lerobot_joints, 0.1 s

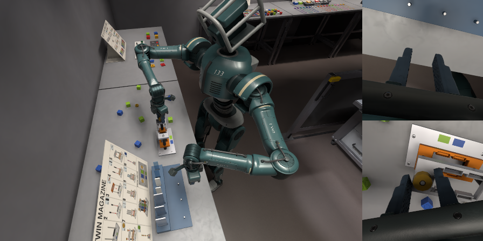R joints 92 33 -103 116 -93 78 -104, 375 -94 154, -1 0 -100, -12 99 0, 34. L joints 72 65 -79 110 81 -87 -155, 420 303 147, 0 0 -100, -34 -94 0, 32. Torso joints 502. Base. Camera 626 581 919, -34 -58 -74, -86 51 -1
{"right_j1.pos": 92.3, "right_j2.pos": 33.4, "right_j3.pos": -103.2, "right_j4.pos": 115.9, "right_j5.pos": -93.0, "right_j6.pos": 78.5, "right_j7.pos": -104.4, "right_grip.pos": 31, "left_j1.pos": 71.5, "left_j2.pos": 64.6, "left_j3.pos": -79.1, "left_j4.pos": 110.0, "left_j5.pos": 80.8, "left_j6.pos": -87.2, "left_j7.pos": -155.1, "left_grip.pos": 29, "t1.pos": 502.3, "forward.pos": 0.0, "left.pos": 0.0, "turn_left.pos": 0.0}

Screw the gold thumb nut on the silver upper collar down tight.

{"right_j1.pos": 92.6, "right_j2.pos": 33.4, "right_j3.pos": -103.7, "right_j4.pos": 116.2, "right_j5.pos": -93.5, "right_j6.pos": 77.9, "right_j7.pos": -134.0, "right_grip.pos": 31, "left_j1.pos": 71.4, "left_j2.pos": 64.5, "left_j3.pos": -79.1, "left_j4.pos": 109.9, "left_j5.pos": 80.7, "left_j6.pos": -87.0, "left_j7.pos": -155.1, "left_grip.pos": 29, "t1.pos": 503.3, "forward.pos": -0.1, "left.pos": 0.1, "turn_left.pos": 0.0}
